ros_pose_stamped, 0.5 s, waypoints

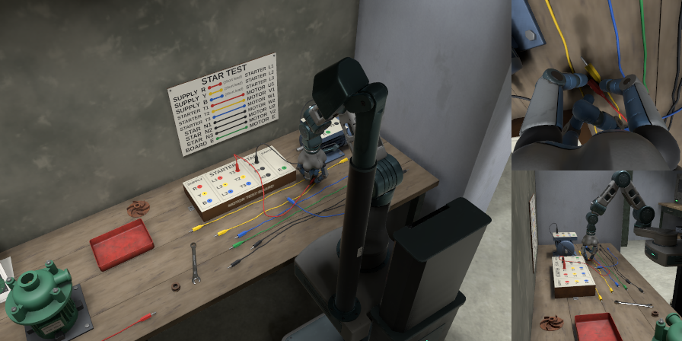R 514 -133 791, 4 -6 -100, -52 85 -7, 0, tips 0 -35 158, 20 0 158, 0 -23 98, -20 0 158. Base. Camera -532 624 2006, 67 -32 -67, -49 -87 -7
pose: {position: {x: 0.5142, y: -0.1333, z: 0.7907}, orientation: {x: -0.270, y: 0.962, z: -0.034, w: 0.009}}
gripper: {position: 0.0000}
thumb: {thumb_x: 0.0000, thumb_y: -0.0347, thumb_z: 0.1577}
index: {index_x: 0.0198, index_y: 0.0000, index_z: 0.1575}
middle: {middle_x: 0.0000, middle_y: -0.0234, middle_z: 0.0979}
ring: {ring_x: -0.0203, ring_y: 0.0000, ring_z: 0.1576}
base: {forward: 0.0000, left: 0.0000, turn_left: 0.000}

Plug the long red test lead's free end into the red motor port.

pose: {position: {x: 0.5134, y: -0.1337, z: 0.7742}, orientation: {x: -0.275, y: 0.961, z: -0.036, w: 0.008}}
thumb: {thumb_x: 0.0000, thumb_y: -0.0349, thumb_z: 0.1578}
index: {index_x: 0.0197, index_y: 0.0000, index_z: 0.1575}
middle: {middle_x: 0.0000, middle_y: -0.0239, middle_z: 0.0979}
